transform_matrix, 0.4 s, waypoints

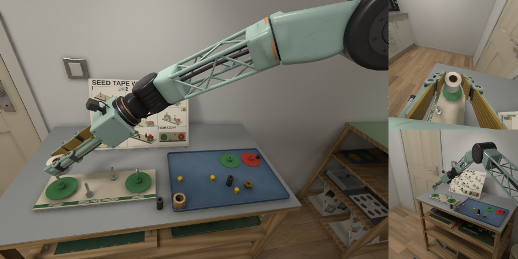R 1188 -462 149, 80 11 -58, 13 -99 -1, 52. Base. Camera 908 -19 560, -20 -80 -56, -98 17 10
matrix: 0.581 0.134 0.803 1.188 0.070 -0.991 0.114 -0.462 0.811 -0.010 -0.585 0.149; gripper: 0.052
base: 0.000 0.000 0.000

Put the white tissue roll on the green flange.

matrix: 0.557 0.118 0.822 1.209 0.068 -0.993 0.097 -0.466 0.828 0.002 -0.561 0.137; gripper: 0.051
